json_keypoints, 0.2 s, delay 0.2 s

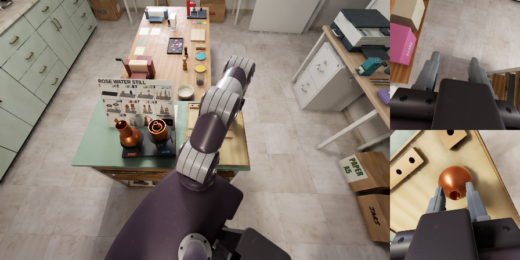R 129 -672 85, 2 -10 -99, -99 -14 0, 38. L 354 392 245, 58 40 -71, 58 -82 1, 52. Base. Head -55 60. Camera -22 -57 877, 28 -41 -86, -82 -57 0
{"right": {"points": [126.5, -659.8, 204.4, 157.0, -668.1, 85.1, 100.0, -676.3, 85.0]}, "left": {"points": [284.6, 344.1, 330.6, 374.4, 362.6, 245.3, 333.1, 421.3, 244.8]}, "base": [0.0, 0.0, 0.000], "head": [-0.968, 1.044]}

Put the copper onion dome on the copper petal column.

{"right": {"points": [127.0, -659.2, 204.1, 138.9, -670.3, 84.8, 119.1, -673.1, 84.7]}, "left": {"points": [284.6, 343.9, 330.7, 374.4, 362.5, 245.4, 333.1, 421.1, 244.9]}, "base": [0.0, -0.1, 0.000]}
